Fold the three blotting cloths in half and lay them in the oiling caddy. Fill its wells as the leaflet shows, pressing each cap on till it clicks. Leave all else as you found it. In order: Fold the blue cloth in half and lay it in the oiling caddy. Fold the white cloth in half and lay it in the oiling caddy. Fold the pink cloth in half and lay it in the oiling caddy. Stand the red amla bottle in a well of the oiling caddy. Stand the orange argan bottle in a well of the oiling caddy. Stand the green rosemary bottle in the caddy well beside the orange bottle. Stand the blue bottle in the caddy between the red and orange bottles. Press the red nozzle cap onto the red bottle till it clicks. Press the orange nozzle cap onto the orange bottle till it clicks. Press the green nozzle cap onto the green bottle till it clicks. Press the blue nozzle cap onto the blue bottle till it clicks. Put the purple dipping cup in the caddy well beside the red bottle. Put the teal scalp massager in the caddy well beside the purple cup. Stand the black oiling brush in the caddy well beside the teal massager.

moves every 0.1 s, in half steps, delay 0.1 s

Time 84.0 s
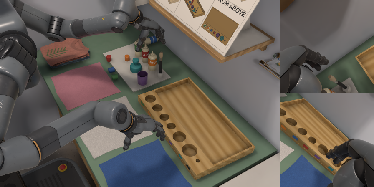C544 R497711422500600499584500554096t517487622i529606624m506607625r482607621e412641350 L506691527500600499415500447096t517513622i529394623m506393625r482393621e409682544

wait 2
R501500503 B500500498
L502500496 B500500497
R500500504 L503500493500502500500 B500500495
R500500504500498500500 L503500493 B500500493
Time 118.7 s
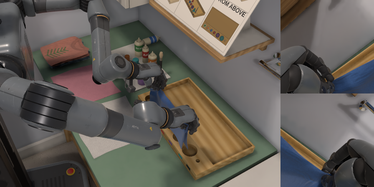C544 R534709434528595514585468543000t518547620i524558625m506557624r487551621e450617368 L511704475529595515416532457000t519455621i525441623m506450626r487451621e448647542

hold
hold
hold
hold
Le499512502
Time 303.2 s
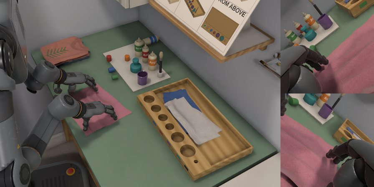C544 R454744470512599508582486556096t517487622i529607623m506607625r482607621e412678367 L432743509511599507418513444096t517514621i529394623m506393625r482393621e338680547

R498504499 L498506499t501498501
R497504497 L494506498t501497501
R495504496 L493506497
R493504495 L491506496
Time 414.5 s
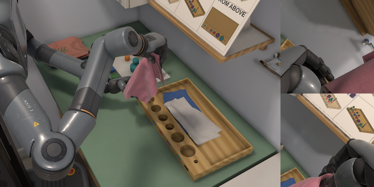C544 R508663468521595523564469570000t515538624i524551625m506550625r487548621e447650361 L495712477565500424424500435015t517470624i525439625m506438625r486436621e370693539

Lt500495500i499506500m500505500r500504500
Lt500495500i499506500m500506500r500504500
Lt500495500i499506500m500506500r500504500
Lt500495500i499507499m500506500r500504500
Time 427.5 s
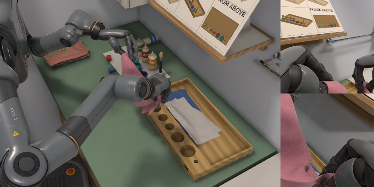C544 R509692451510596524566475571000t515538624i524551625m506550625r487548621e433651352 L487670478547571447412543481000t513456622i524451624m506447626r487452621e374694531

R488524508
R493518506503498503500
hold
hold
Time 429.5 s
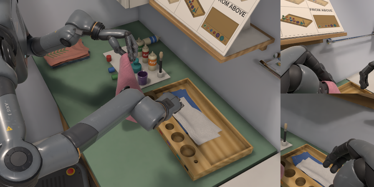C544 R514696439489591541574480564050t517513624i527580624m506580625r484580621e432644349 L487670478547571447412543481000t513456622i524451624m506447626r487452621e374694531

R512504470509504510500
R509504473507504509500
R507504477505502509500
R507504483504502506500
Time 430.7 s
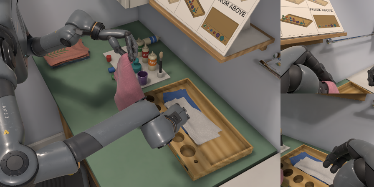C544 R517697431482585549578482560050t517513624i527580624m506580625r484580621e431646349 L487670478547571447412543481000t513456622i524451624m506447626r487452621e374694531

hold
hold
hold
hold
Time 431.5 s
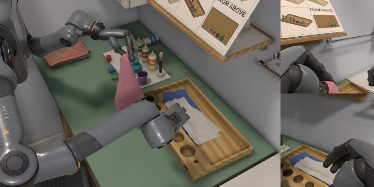C544 R517697431482585549578482560050t517513624i527580624m506580625r484580621e431646349 L487670478547571447412543481000t513456622i524451624m506447626r487452621e374694531

hold
hold
hold
hold
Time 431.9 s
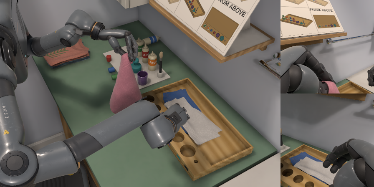C544 R517697431482585549578482560050t517513624i527580624m506580625r484580621e431646349 L487670478547571447412543481000t513456622i524451624m506447626r487452621e374694531

hold
hold
hold
hold
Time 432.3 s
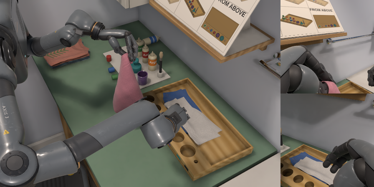C544 R517697431482585549578482560050t517513624i527580624m506580625r484580621e431646349 L487670478547571447412543481000t513456622i524451624m506447626r487452621e374694531

hold
hold
hold
hold
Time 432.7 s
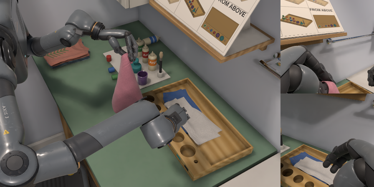C544 R517697431482585549578482560050t517513624i527580624m506580625r484580621e431646349 L487670478547571447412543481000t513456622i524451624m506447626r487452621e374694531

hold
hold
hold
hold
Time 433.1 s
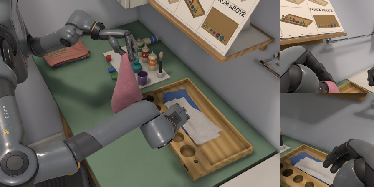C544 R517697431482585549578482560050t517513624i527580624m506580625r484580621e431646349 L487670478547571447412543481000t513456622i524451624m506447626r487452621e374694531

hold
hold
hold
hold
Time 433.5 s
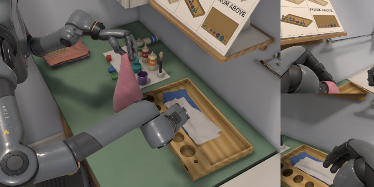C544 R517697431482585549578482560050t517513624i527580624m506580625r484580621e431646349 L487670478547571447412543481000t513456622i524451624m506447626r487452621e374694531

hold
hold
hold
hold
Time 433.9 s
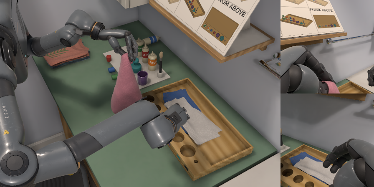C544 R517697431482585549578482560050t517513624i527580624m506580625r484580621e431646349 L487670478547571447412543481000t513456622i524451624m506447626r487452621e374694531

hold
hold
hold
hold
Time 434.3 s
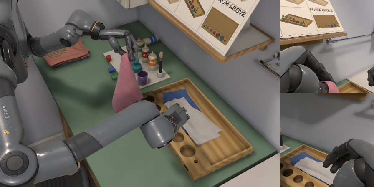C544 R517697431482585549578482560050t517513624i527580624m506580625r484580621e431646349 L487670478547571447412543481000t513456622i524451624m506447626r487452621e374694531

hold
hold
hold
hold
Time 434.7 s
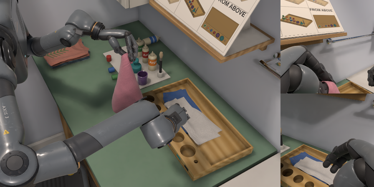C544 R517697431482585549578482560050t517513624i527580624m506580625r484580621e431646349 L487670478547571447412543481000t513456622i524451624m506447626r487452621e374694531

hold
hold
hold
hold
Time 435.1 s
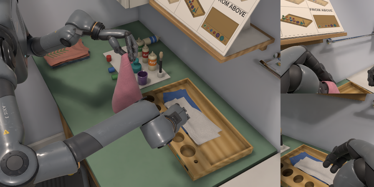C544 R517697431482585549578482560050t517513624i527580624m506580625r484580621e431646349 L487670478547571447412543481000t513456622i524451624m506447626r487452621e374694531

hold
hold
hold
hold
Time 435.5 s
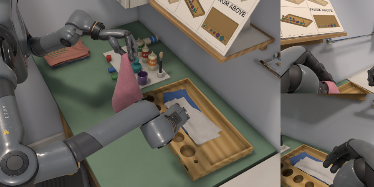C544 R517697431482585549578482560050t517513624i527580624m506580625r484580621e431646349 L487670478547571447412543481000t513456622i524451624m506447626r487452621e374694531

hold
hold
hold
hold
hold
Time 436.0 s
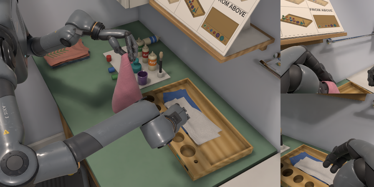C544 R517697431482585549578482560050t517513624i527580624m506580625r484580621e431646349 L487670478547571447412543481000t513456622i524451624m506447626r487452621e374694531

hold
hold
hold
hold
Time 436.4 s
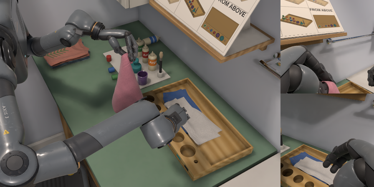C544 R517697431482585549578482560050t517513624i527580624m506580625r484580621e431646349 L487670478547571447412543481000t513456622i524451624m506447626r487452621e374694531

hold
hold
hold
hold
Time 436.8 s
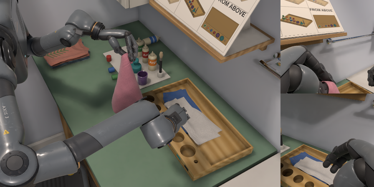C544 R517697431482585549578482560050t517513624i527580624m506580625r484580621e431646349 L487670478547571447412543481000t513456622i524451624m506447626r487452621e374694531

hold
hold
hold
hold
hold
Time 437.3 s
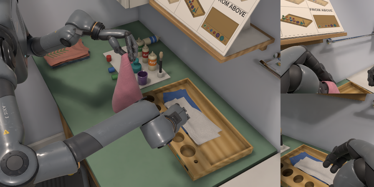C544 R517697431482585549578482560050t517513624i527580624m506580625r484580621e431646349 L487670478547571447412543481000t513456622i524451624m506447626r487452621e374694531

hold
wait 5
R499502497501500503500t500503500i500499500m500499500r500498500 L499500497
R500506496505500504500t500508499i500496500m500498499 L498500495497504503500
R498508495508500508500t500503500i500499500m500499500 L498500490493508506500
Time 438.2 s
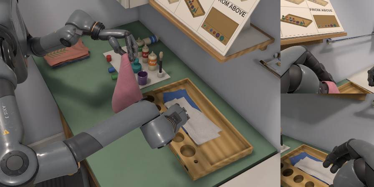C544 R517697430481585549578483560050t517514624i527580624m506580625r484580621e431646349 L487670478547571447412544481000t513456622i524451624m506447626r487452621e374694531

R497510492510500508500t500508499i500495500m500497500 L498498490493510506500
R498514490513502512500t500497500i500500501m500499500 L496500488491510507500
R496516488514502514500i500501500 L495500485489512511500
R496516488514502512500i500502500 L494500482488514513500
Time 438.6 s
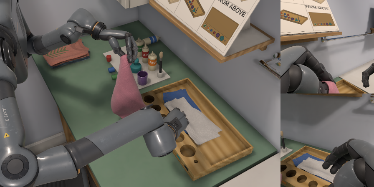C544 R516699429476579556580483558040t517520623i526576625m506578624r485578621e430650351 L486670475539569440409538485000t513456622i524451624m506447626r487452621e376694533

R496518488516502513500 L494500482487514510500
R496516488515502515500 L496502483487514510500
R496516488515500515500 L496502483487514510500
R496518488516500513500 L496500483487514510500
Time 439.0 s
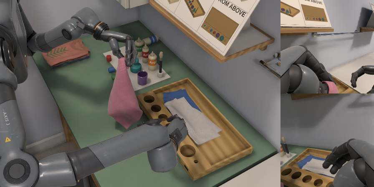C544 R515703426469569565583485555046t517516623i526578625m506578624r485578621e429656353 L485670471526566430405529492000t513456622i524451624m506447626r487452621e379693536

R496518488514502514500 L496500483487514510500
R496518488514502514500 L496502483489514511500
R496516488515502515500 L494502482488514513500
R494518489515502515500 L495502481487514512500
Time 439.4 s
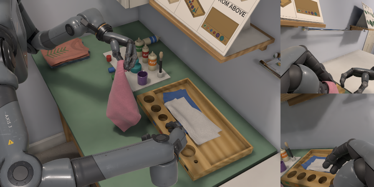C544 R514706424463557573584488552046t517516623i526578625m506578624r485578621e429661356 L483670466513561422402521500000t513456622i524451624m506447626r487452621e383693538

R494518489516502513500 L497502481487514510500
R496518488516502513500 L496500483487514510500
R496518488514500514500e510510513 L496502483487514510500
R496518490514500514500e512508513 L497502481487514510500
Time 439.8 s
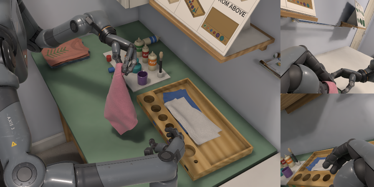C544 R513710421459543580586491550046t517516623i526578625m506578624r485578621e429666360 L482670462499553415401513509000t513456622i524452624m506447626r487452621e386692539

R496516490515502515500 L495500481487514510500
R494518489515502515500 L495502481487514510500
R494518489516502513500 L495502481487516510500
R496518488514502512500 L496502483488516513500
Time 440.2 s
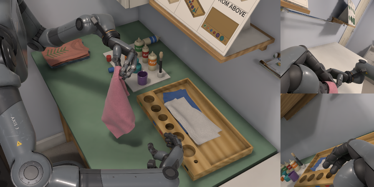C544 R512713419455529585588495548046t517516623i526578625m506578624r485578621e431668363 L480671457486545412402507519000t513456622i524452624m506447626r487452621e389691540

R496518490514502514500 L496502483489514511500
R497514492513500512500 L496502483490510509500
R497512492511500509500 L497502486491510507500
R496508494508500508500 L498500490493508506500
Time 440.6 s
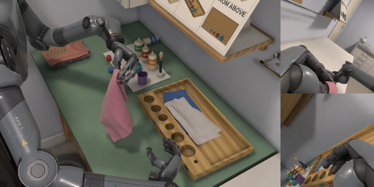C544 R511716417454515588588498547046t517516623i526578625m506578624r485578621e434671368 L479671453473535410404502529000t513456622i524452624m506447626r487452621e393690539

R498506495504500506500 L498500495496504505500
R499504497503500503500 L497500497497502501500
hold
L500500500
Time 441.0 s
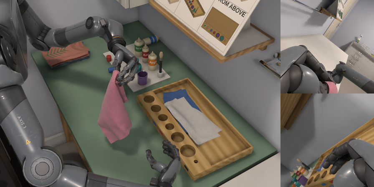C544 R511718415454509588589500546046t517516623i526578625m506578624r485578621e435672370 L478671451468531410406500533000t513456622i524452624m506447626r487452621e394690539

hold
hold
hold
hold
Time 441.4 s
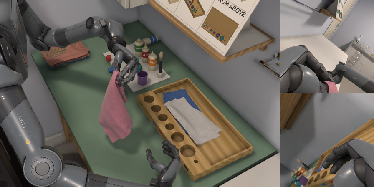C544 R511718415454509588589500546046t517516623i526578625m506578624r485578621e436672370 L478671451468531410406500533000t513456622i524452624m506447626r487452621e394690539

hold
hold
hold
hold
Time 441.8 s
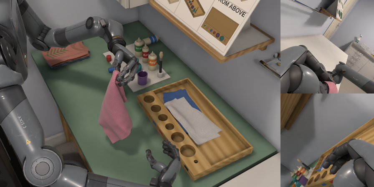C544 R511718415454509588589500546046t517516623i526578625m506578624r485578621e436672370 L478671451468531410406500533000t513456622i524452624m506447626r487452621e394690539

hold
hold
hold
hold
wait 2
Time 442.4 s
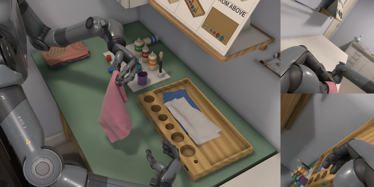C544 R511718415454509588589500546046t517516623i526578625m506578624r485578621e436672370 L478671451468531410406500533000t513456622i524452624m506447626r487452621e394690539

hold
hold
hold
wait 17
R498498504500498500500 L498500499499502502500
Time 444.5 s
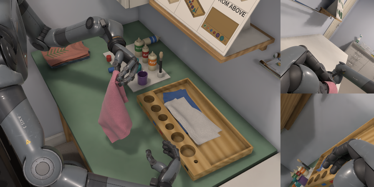C544 R511718415454509588589500546046t517516623i526578625m506578624r485578621e436672370 L478671451468531410406500533000t513456622i524452624m506447626r487452621e394690539

R497496507500496500500 L499500497499504502500
R495494511500492500500 L499498497500506500500
R496494516500488500500 L497500497500506500500
R494492519500486500500 L496500494500508500500
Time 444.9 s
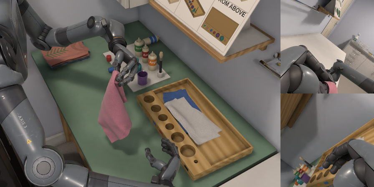C544 R510717417450509586586500550046t517516623i526578625m506578624r485578621e436672370 L478671451465531412407500536000t513456622i524452624m506447626r487452621e395690539

R491490522500484500500 L495500491498510499500
R493490523500482500500 L497498492498510499500
R493490523500482500500 L496500494500510500500
R493490523500482500500 L496500494500512500500
